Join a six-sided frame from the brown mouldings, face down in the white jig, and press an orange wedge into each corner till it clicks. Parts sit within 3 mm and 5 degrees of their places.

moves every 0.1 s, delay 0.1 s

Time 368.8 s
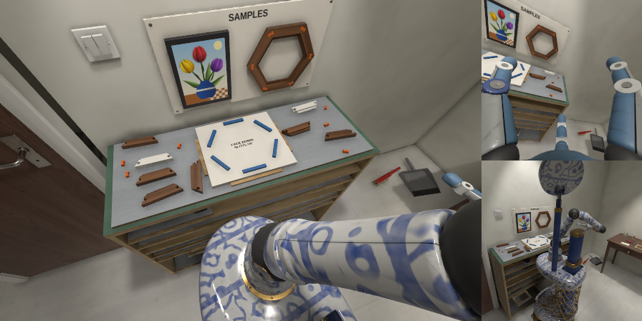C554 R605576296480507598598511519142t500418647i571541647m429541647e546538255 E472554

hold
R500499500t500506500i495497500m505497500
R500498500t500512500i490494500m510494500
R500497500t500511500i490494500m510494500
Rt500509499i491495499m509495499
Rt500506500i491495500m509495500
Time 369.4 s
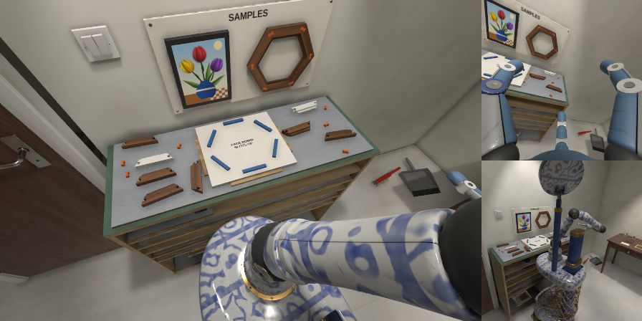C554 R605576296480507598598511519126t500429647i561535647m439535647e546537255 E472554

Rt500505500i490495500m510495500
Rt500506500i490494500m510494500
Rt500507500i490494500m510494500
Rt500508500i490494500m510494500
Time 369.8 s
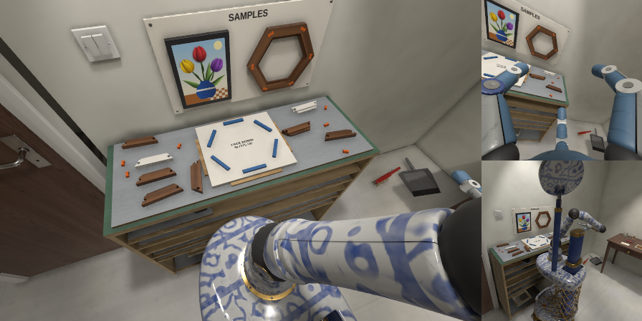C554 R605575296480507598598511519104t500437647i550529647m450529647e546537255 E472554

Rt500508500i490494500m510494500
Rt500508500i490494500m510494500
Rt500508500i490494500m510494500
Rt500508500i496497500m504497500 B499504496
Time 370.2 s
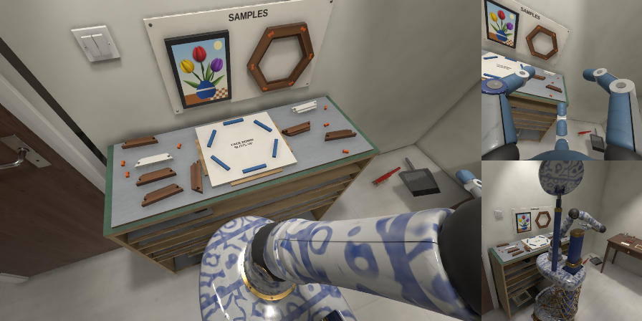C554 R605575296480507598598511519079t500447647i538522647m462522647e546537255 E472554

Rt500511500i495497500m505497500 B497513487
Rt500512500 B494523478
Rt500502500i495498499m505498499 B492530470
Rt500514496i480489493m520489493 B491534466
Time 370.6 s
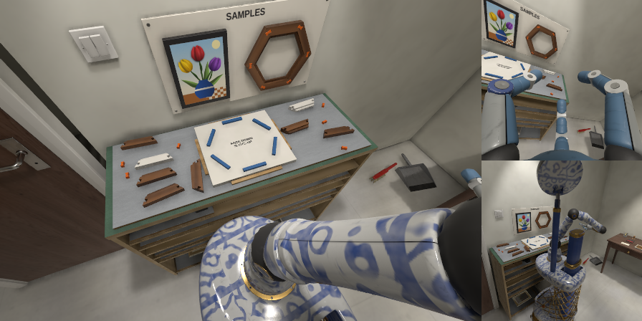C554 R605575296480507598597511520060t500459647i532518647m468518647e546537255 E472554

Rt500504500i499500500m501500500 B492534466
Rt500511498i491495497m509495497 B493531470
Rt500497502i509505503m491505503 B494524476
Rt500497501i507504502m493504502 B496514486
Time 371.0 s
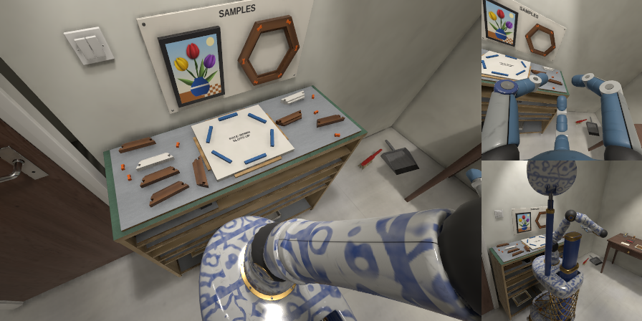C554 R605575296480507598598511519041t500468646i523514645m477514645e546537255 E472554

hold
hold
hold
hold
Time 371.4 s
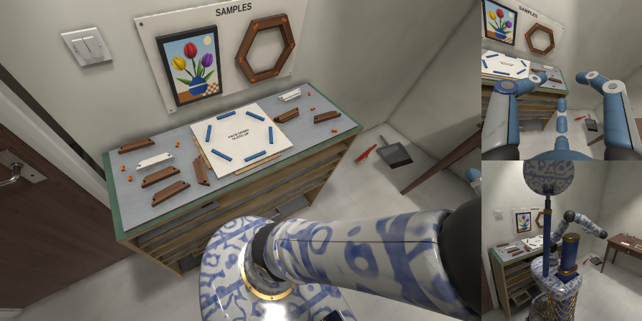C554 R605575296480507598598511519053t500465647i529517647m471517647e546537255 E472554

hold
R500501502499499501500
R498505506497496503500
R495511511493493507500
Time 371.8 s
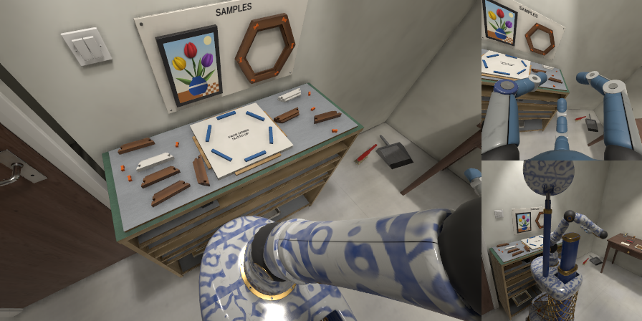C554 R605576296479507598597511520054t500465647i530517647m470517647e546537255 E472554

R491517517488489511500
R488524522483485514500
R486530525478481515500e519507504
R484534525472480516500e522509506
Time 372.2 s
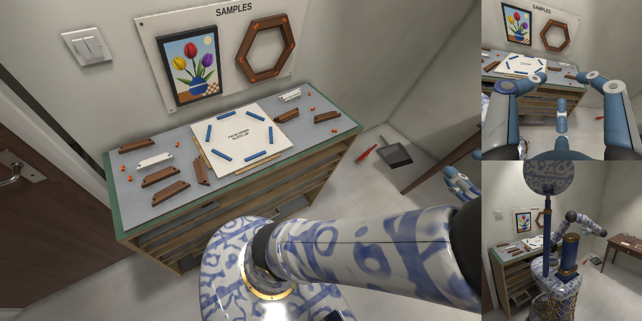C554 R601583303462519591590530532054t500465647i530517647m470517647e551539257 E472554

R484538524465479514500e524510512
R486541524460480510500e526512518
R492543523457481504500e527513523
R498543523455483496500e527515529
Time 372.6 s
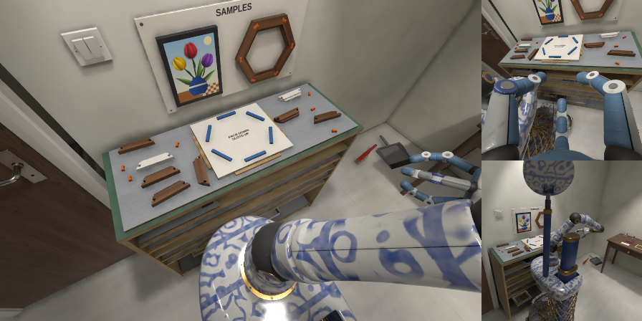C554 R593601312431545557569565532054t500465647i530518647m470518647e562544261 E472554

R506542527454487488500e525516534
R513539532456491480500e522517539
R521534541462494471500e519518544
R525529552469497464500e514519548
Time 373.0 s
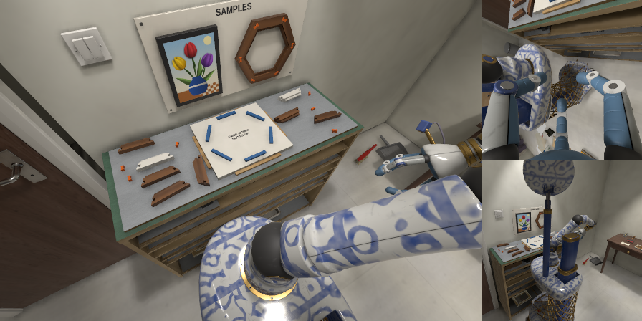C554 R595620322433575501575567501054t500465647i530518647m470518647e573551276 E472554

R526523563478501460500e509519550
R524516574487504457500e503519551
R518509582496507457500e497519551
R510503587505509459500e492519549
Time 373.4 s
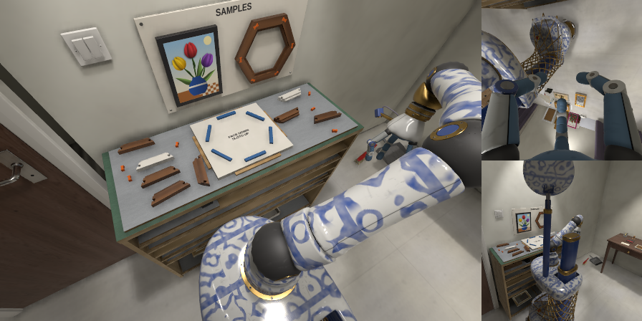C554 R608631348482593469598514484054t500465647i530518647m470518647e578561298 E472554

R502498587511509463500e488518546
R494493585516509467500e485517542
R488491580519508472500e483516538
R483489571521508477500e483515533
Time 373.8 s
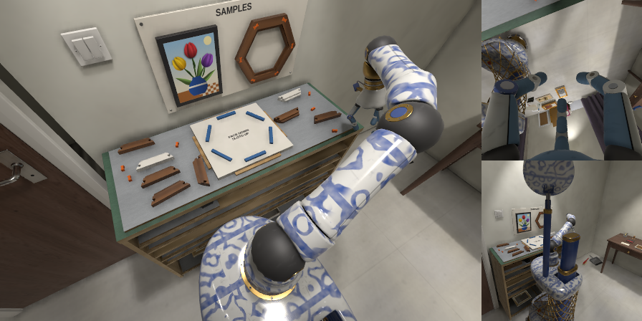C554 R611631386530593480588465468054t500465647i530518647m470518647e574570319 E472554

R481489562521507481500e483513527
R481490551519505485500e485510523
R483491540516504489500e487508517
R486493529512503492500e490506512
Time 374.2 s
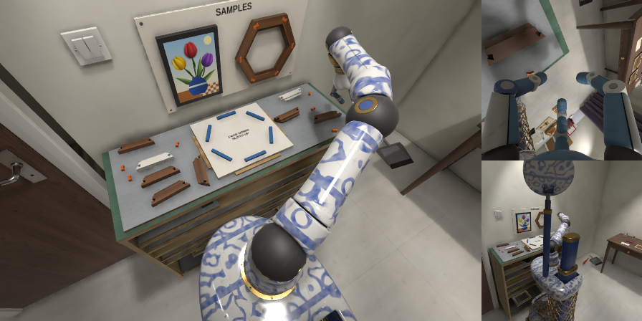C554 R604626414554584500571454447054t500465647i530518647m470518647e566577333 E472554

R491495518508502495500e493503507
R496497509e496501502
R499499502502500499500
hold
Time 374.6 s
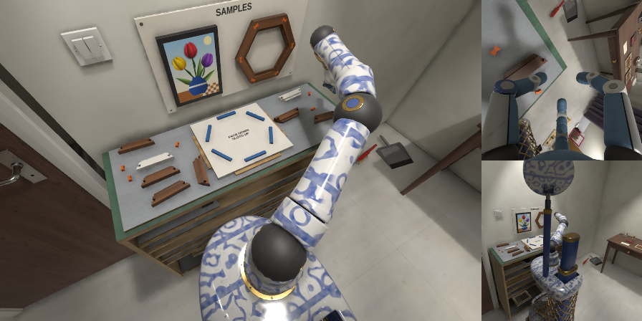C554 R600624424561579509566456439054t500465647i530518647m470518647e562579337 E472554

hold
R500499500
R499508502
R496527507
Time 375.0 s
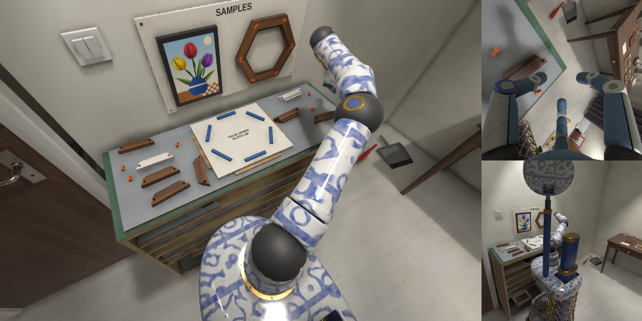C554 R600624424561579509566456438054t500465647i530518647m470518647e563578337 E472554

R494539511
R494539511499500500500e498522511
R495532508e499520509
R497524506
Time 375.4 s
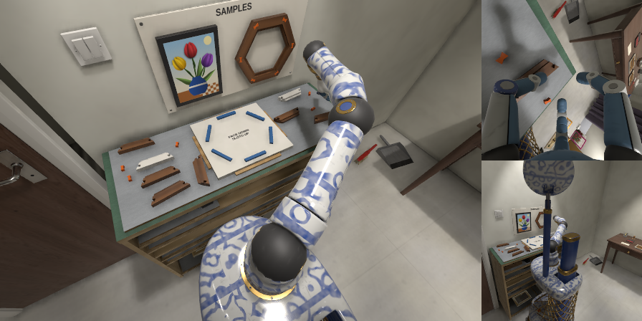C554 R598638427561579509565456439054t500465647i530518647m470518647e562585341 E472554

R498515504
R499507501
R500502500
hold
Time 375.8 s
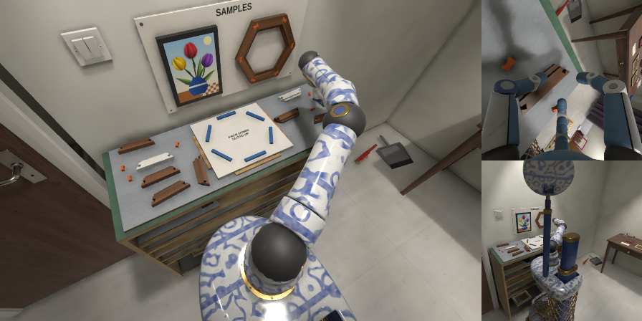C554 R597646429561579508565456439054t500465647i530518647m470518647e561590343 E472554

hold
R500500500
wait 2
R500507499500499501500
R500515498
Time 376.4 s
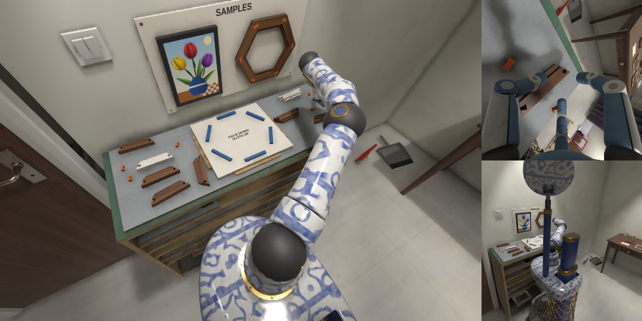C554 R597646429561579509566456439054t500465647i530518647m470518647e561590343 E472554

R500520498501500500500
R500520499
R500516499
R500510500
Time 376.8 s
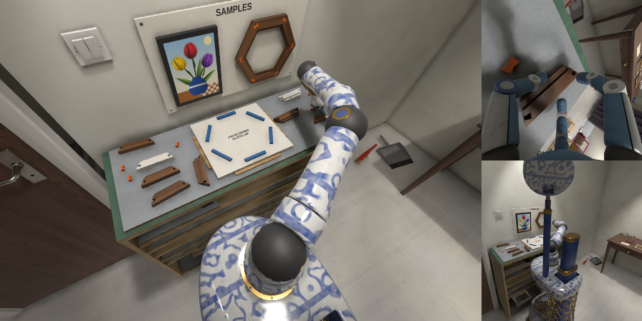C554 R597655428561579510566457439054t500465647i530518647m470518647e563593342 E472554

R500504500
hold
hold
Rt500504501i495497500m505497500
hold
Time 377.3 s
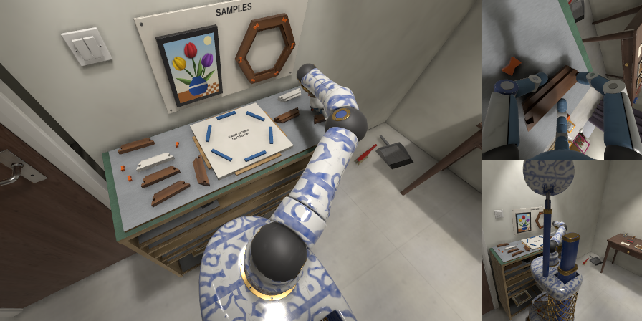C554 R597656429561579510566457439051t500467646i529517647m471517647e563593342 E472554

Rt500505500
hold
Rt500504498i496497498m505497498
Rt500505498i494496497m507495497
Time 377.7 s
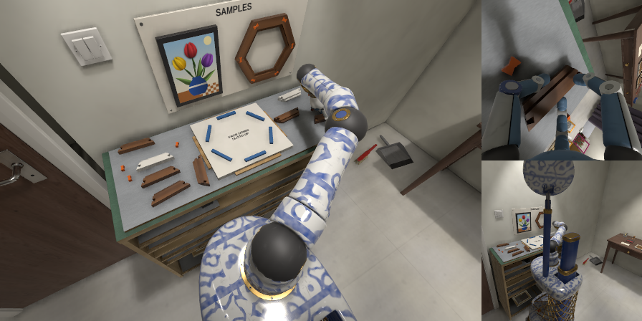C554 R597656428561579510566457439044t500470647i525515647m474516647e563593342 E472554

Rm507495497
Rt500506499i496498499m506494498
hold
hold
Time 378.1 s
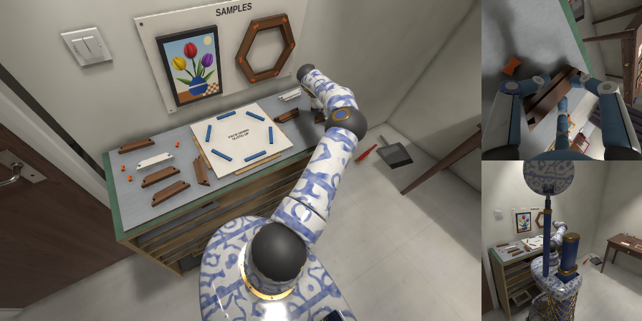C554 R597656428561579510566457439037t500471647i519511644m476516646e563593342 E472554

hold
R500484500e500496499
R497470499500499500500e500488495
R483466491500495500500e505474486
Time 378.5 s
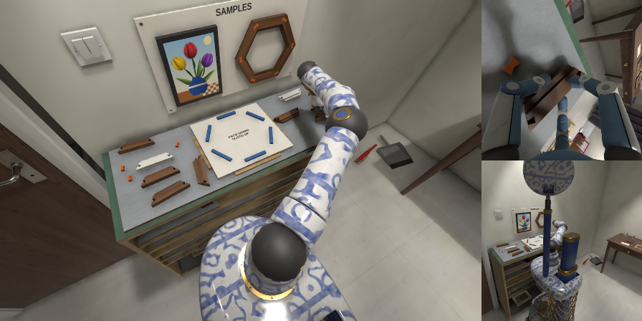C554 R597652428561579510566457439036t500472647i519511644m476516646e563592342 E472554

R467470484500489500500e510465478
R455480478499483500500m504493498e514466471
R449492476499478500500e514471470
R447499475500474500500e514474469
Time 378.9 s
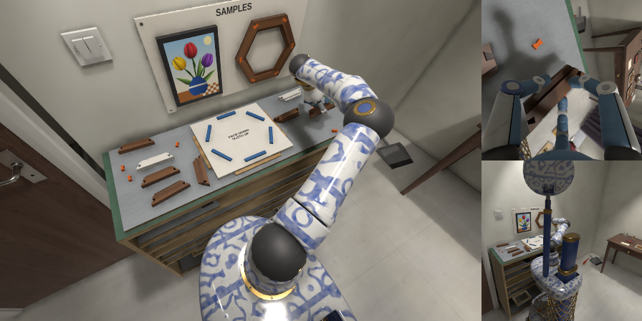C554 R582641422558579522577456453036t500472647i518511644m476516646e567579333 E472554

R447500474499471501500e513478469
R447500474499470501500e511482471
R447501475499470501500e510486474
R446501475499470501500e509489477
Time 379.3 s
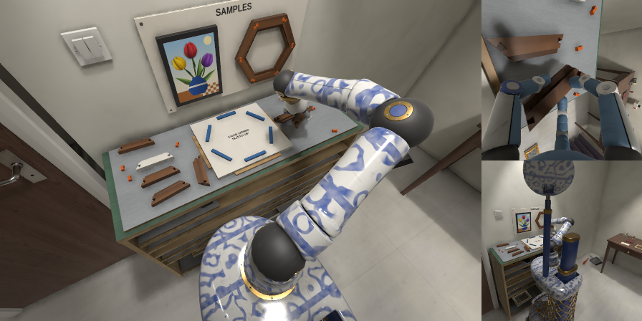C554 R555641411541578547590456494036t500471647i518511644m476515646e573568318 E472554

R447501475499471501500e507492481
R447502475499473501500e505495486
R449503477499477501500e502497493
R459506482499484501500e500500501
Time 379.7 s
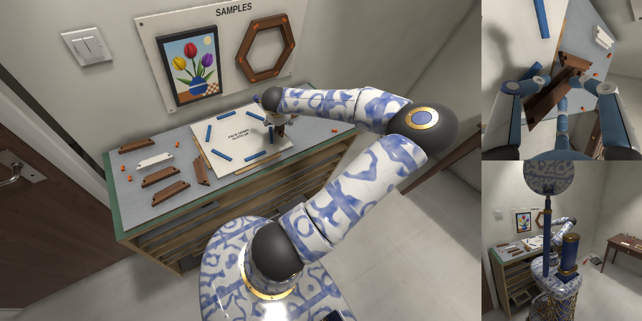C554 R535641402523578558586456526036t500471647i518511644m476515646e575565312 E472554

R471509488499490501500e499503505
R485508494t500505498i501500500m503493498
R495505498t500504499i498499500m505498499
Rt500498501i504502502m498503502
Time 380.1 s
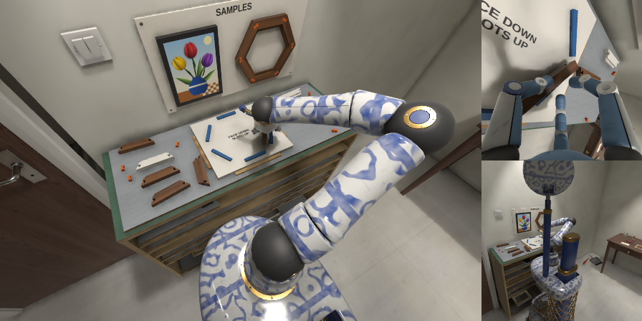C554 R524644398515579560582457537029t500477645i519511644m479509645e575565313 E472554

R500501500500500500500m498504502
hold
Rt500498501i502501501
hold
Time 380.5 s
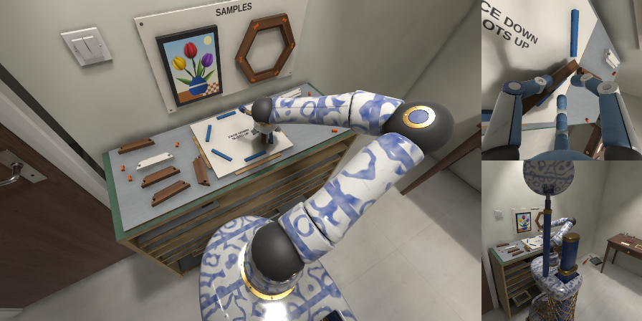C554 R524645398515579560582457537035t500475646i522512646m478513646e575566314 E472554

hold
hold
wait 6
R501500500
R502499500
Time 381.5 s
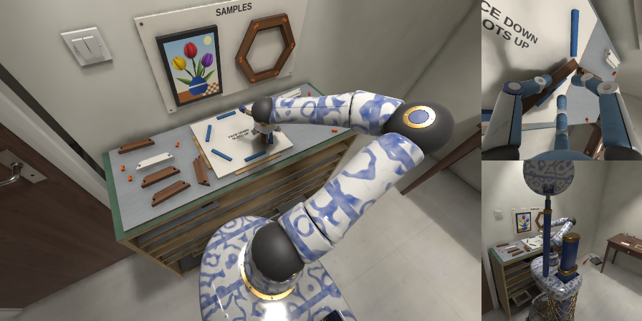C554 R524645398515579560582457537036t500474647i523513646m478513646e575566314 E472554

R503499500
R504498500
R505498499
R505498499
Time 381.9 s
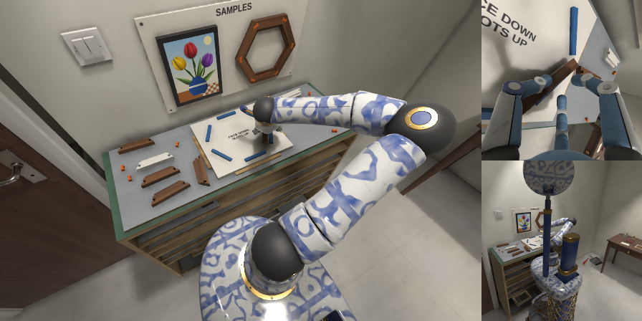C554 R525644397515579560582457537036t500474647i523513646m478513646e575566313 E472554

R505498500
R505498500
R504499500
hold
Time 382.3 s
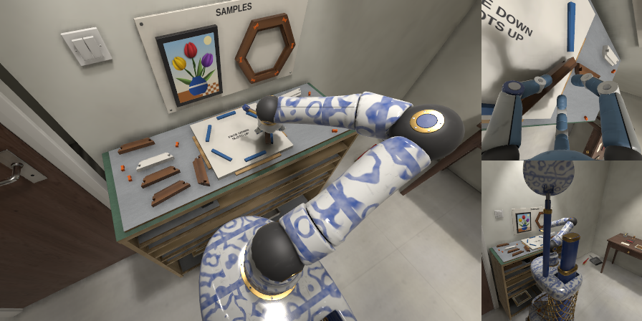C554 R528643397515579560582457537036t500474647i523513646m478513646e576565311 E472554

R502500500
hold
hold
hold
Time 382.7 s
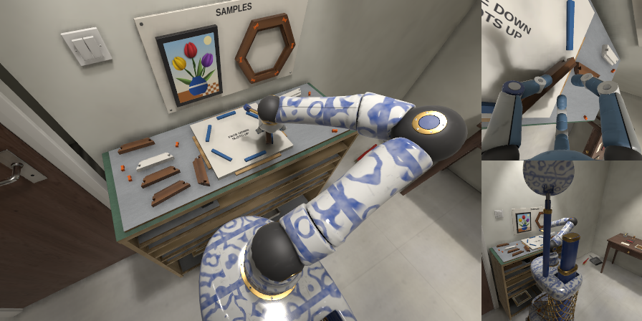C554 R528643397515579560582457537036t500474647i523513646m478513646e576565310 E472554

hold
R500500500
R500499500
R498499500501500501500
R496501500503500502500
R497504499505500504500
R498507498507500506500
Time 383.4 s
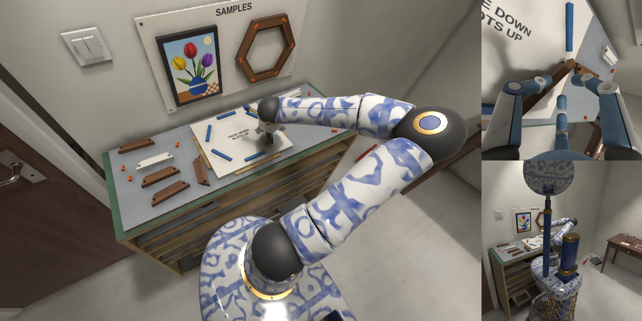C554 R527643397514578561583457536036t500474647i523513646m478513646e577566310 E472554

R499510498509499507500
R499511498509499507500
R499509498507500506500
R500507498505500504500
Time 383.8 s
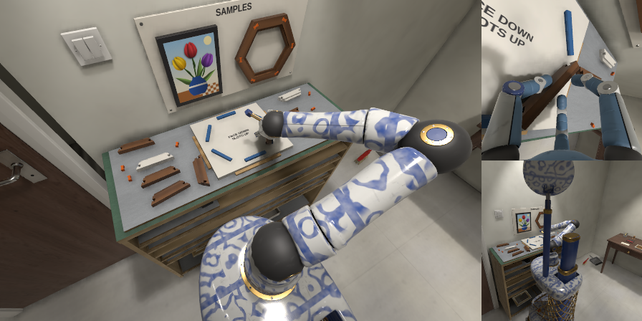C554 R526647397505570571587462531036t500474647i523513646m478513646e584574307 E472554

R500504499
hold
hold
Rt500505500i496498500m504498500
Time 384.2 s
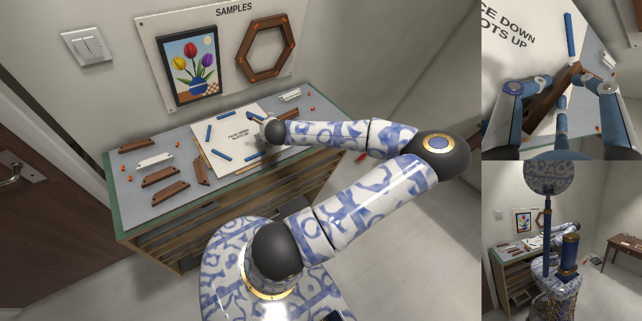C554 R527649396504568573588463530036t500474647i523513646m478513646e586576307 E472554

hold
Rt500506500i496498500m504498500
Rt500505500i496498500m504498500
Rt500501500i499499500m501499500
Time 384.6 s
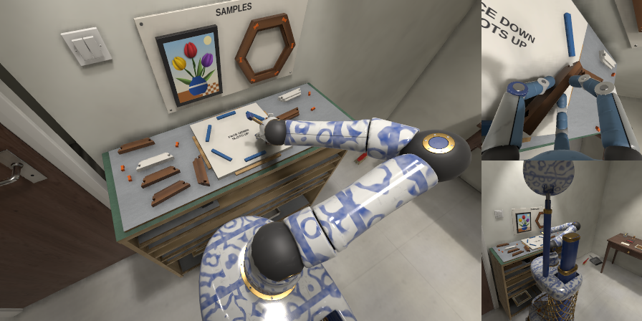C554 R527649396504568573588463530026t500480647i519511647m482511646e586576307 E472554

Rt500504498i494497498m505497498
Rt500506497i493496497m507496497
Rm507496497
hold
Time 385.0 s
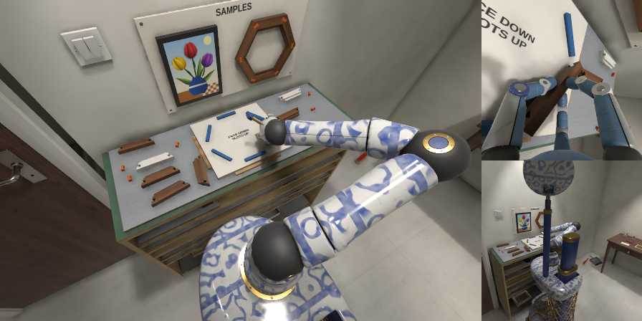C554 R527649396504568573588463530018t500482646i513508645m484510646e586576307 E472554

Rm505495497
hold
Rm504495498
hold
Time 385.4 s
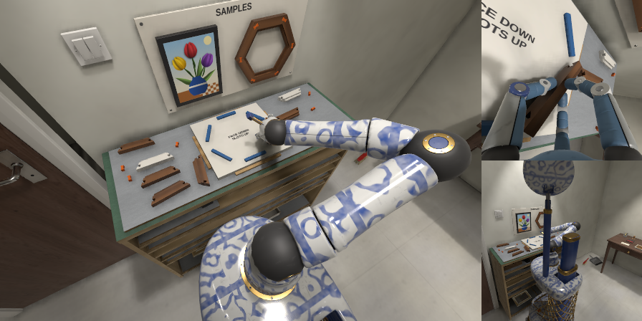C554 R527649396504568573588463530018t500482646i512507644m485510646e586576307 E472554

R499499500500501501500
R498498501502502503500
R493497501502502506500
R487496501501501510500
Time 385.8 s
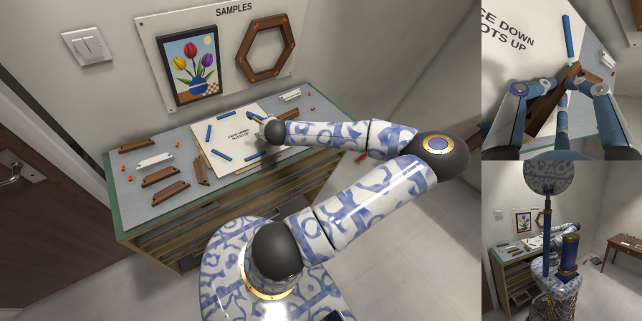C554 R526648397503567574590466527017t500482646i512507644m485510646e586577307 E472554

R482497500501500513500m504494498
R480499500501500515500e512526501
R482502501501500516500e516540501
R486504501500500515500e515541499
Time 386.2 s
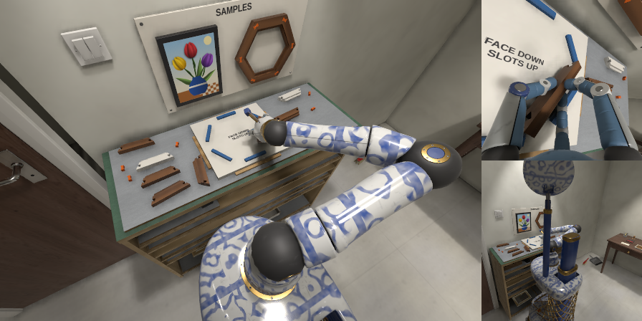C554 R518647397490565575595484526017t500482646i511507644m484510646e589584307 E472554

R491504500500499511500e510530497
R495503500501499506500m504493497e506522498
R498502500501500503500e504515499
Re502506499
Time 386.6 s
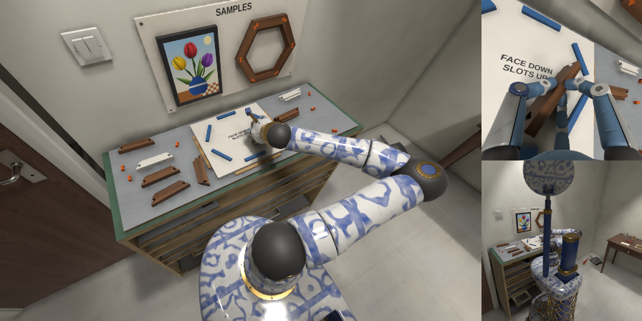C554 R514649397481563575596497527017t500482646i511507644m484510646e594598307 E472554

hold
hold
hold
R501500500t500502500m502497499
Rt500499500m501500500
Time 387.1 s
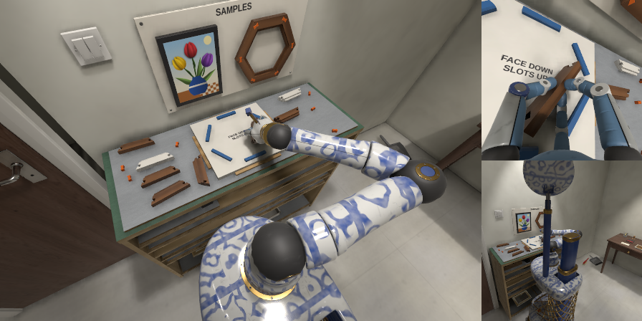C554 R514649397481563575596498527017t500482646i511507644m484509646e594599307 E472554

R502500500i501501500m499500500
R502499500500500499500t500499499i502501500m498501500
R501496500499500494500t500498499i503502500
R500493501498499488500t500497500i503502501m497501500
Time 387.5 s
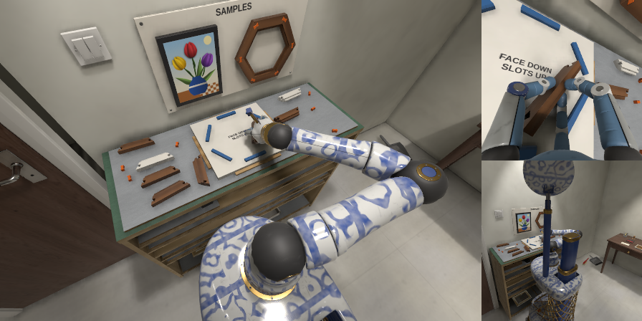C554 R515649397482563575596496527021t500480646i512507644m482511647e594599306 E472554

R499492502498499484500t500492501i510506502m493504500
R500491502497499481500t500487501i515509502m488506500
R500490502497499478500i514508502m490506500
R500491502497499478500
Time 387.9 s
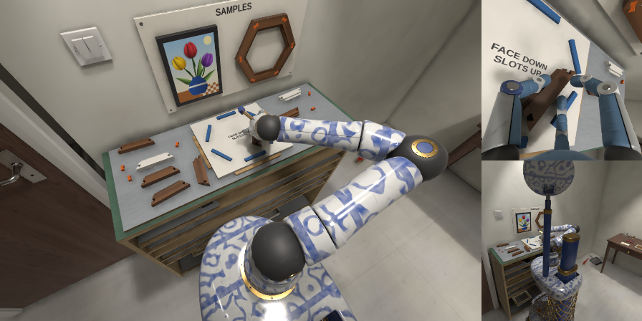C554 R515645398497569573592473529043t500469647i523514646m474515647e587586313 E472554

R500493502497499483500
R500495501498499488500t500499500i502501500
R501498500499500493500
R501499500500500496500
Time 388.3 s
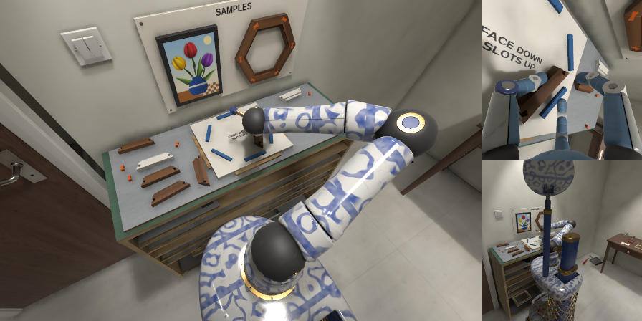C554 R516643398512570570583453532053t500465647i529517646m470518647e577574319 E472554

Ri501500500
hold
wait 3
R499506500499500500500
R499513500
